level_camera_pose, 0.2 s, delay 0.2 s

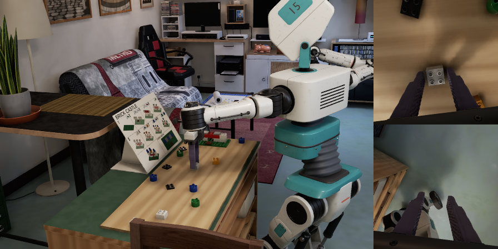R 620 609 2039, 0 100 0, 100 0 1, 44. L 2 769 1658, 0 100 0, 30 0 95, 44. Base. Camera 803, -1 33 94, 100 4 0
R655652760500600500600500501044 L501692665500600500530500595044 B500500500

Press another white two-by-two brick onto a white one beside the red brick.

L501693665500600500530500595004
